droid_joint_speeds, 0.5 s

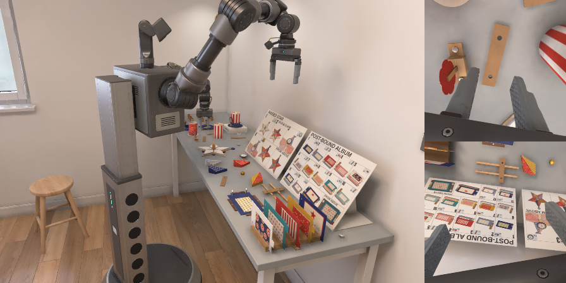R joints -12 147 17 92 -84 55 111, 418 -475 543, 0 0 -100, 0 100 0, 110. L joints 92 28 -122 60 -63 16 -3, 632 361 96, 0 0 -100, 79 -62 0, 37. Torso joints 792. Base. Camera -588 -1306 731, 58 74 -34, 79 -61 1

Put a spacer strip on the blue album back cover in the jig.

[0.00, 0.00, 0.00, 0.00, 0.00, 0.00, 0.00, 0.00, -0.26, -0.09, -0.01, -0.24, 0.19, -0.02, -0.06, 0.66, 0.000, 0.000, 0.000, 0.000]
